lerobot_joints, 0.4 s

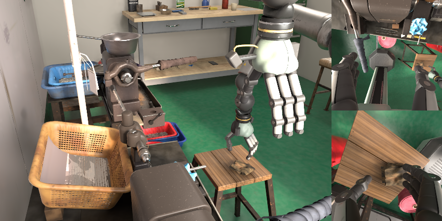R joints 10 103 -72 112 -28 -6 -29, 201 -556 625, 0 1 -100, -60 80 1, 73, tips 0 -45 145, 23 44 146, 0 45 147, -23 46 147. L joints 150 -6 -128 89 -43 60 -80, 481 -64 1081, 0 0 -100, 0 -100 0, 126, tips 0 76 145, 23 -74 147, 0 -74 147, -23 -74 147. Torso joints 624. Camera 832 394 1342, -27 -86 -43, -95 31 -2
{"right_j1.pos": 9.6, "right_j2.pos": 102.7, "right_j3.pos": -71.6, "right_j4.pos": 111.7, "right_j5.pos": -27.7, "right_j6.pos": -6.2, "right_j7.pos": -28.7, "right_grip.pos": 58, "right_thumb_x.pos": 0.0, "right_thumb_y.pos": -45.0, "right_thumb_z.pos": 145.0, "right_index_x.pos": 23.0, "right_index_y.pos": 44.2, "right_index_z.pos": 146.4, "right_middle_x.pos": 0.0, "right_middle_y.pos": 45.3, "right_middle_z.pos": 146.7, "right_ring_x.pos": -23.0, "right_ring_y.pos": 45.6, "right_ring_z.pos": 147.0, "left_j1.pos": 150.2, "left_j2.pos": -5.9, "left_j3.pos": -127.6, "left_j4.pos": 89.1, "left_j5.pos": -43.3, "left_j6.pos": 60.3, "left_j7.pos": -79.6, "left_grip.pos": 100, "left_thumb_x.pos": 0.0, "left_thumb_y.pos": 75.8, "left_thumb_z.pos": 144.9, "left_index_x.pos": 23.0, "left_index_y.pos": -74.1, "left_index_z.pos": 146.5, "left_middle_x.pos": 0.0, "left_middle_y.pos": -74.1, "left_middle_z.pos": 146.5, "left_ring_x.pos": -23.0, "left_ring_y.pos": -74.1, "left_ring_z.pos": 146.5, "t1.pos": 623.8}

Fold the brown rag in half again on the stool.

{"right_j1.pos": 9.0, "right_j2.pos": 100.8, "right_j3.pos": -71.8, "right_j4.pos": 111.1, "right_j5.pos": -27.8, "right_j6.pos": -6.5, "right_j7.pos": -29.4, "right_grip.pos": 43, "right_thumb_x.pos": 0.0, "right_thumb_y.pos": -36.8, "right_thumb_z.pos": 145.0, "right_index_x.pos": 23.0, "right_index_y.pos": 34.0, "right_index_z.pos": 146.4, "right_middle_x.pos": 0.0, "right_middle_y.pos": 33.9, "right_middle_z.pos": 146.8, "right_ring_x.pos": -23.0, "right_ring_y.pos": 34.1, "right_ring_z.pos": 147.0, "left_j1.pos": 150.2, "left_j2.pos": -5.9, "left_j3.pos": -127.6, "left_j4.pos": 89.1, "left_j5.pos": -43.3, "left_j6.pos": 60.3, "left_j7.pos": -79.6, "left_grip.pos": 100, "left_thumb_x.pos": 0.0, "left_thumb_y.pos": 75.8, "left_thumb_z.pos": 144.9, "left_index_x.pos": 23.0, "left_index_y.pos": -74.1, "left_index_z.pos": 146.5, "left_middle_x.pos": 0.0, "left_middle_y.pos": -74.1, "left_middle_z.pos": 146.5, "left_ring_x.pos": -23.0, "left_ring_y.pos": -74.1, "left_ring_z.pos": 146.5, "t1.pos": 623.8}
